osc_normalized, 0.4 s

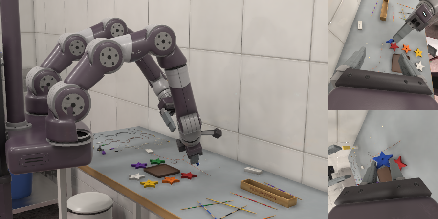R 512 -63 79, 38 61 -69, -2 -74 -67, 37. L 543 67 152, 16 -73 -67, -98 -21 0, 94. Base. Camera -220 -1451 569, 40 89 -21, 91 -41 0

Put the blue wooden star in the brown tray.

[-0.174, 0.141, -0.015, -0.211, -0.309, 0.295, 0.33, -0.017, 0.078, 0.087, 0.000, 0.000, 0.000, -1.00, 0.000, 0.000, 0.000]
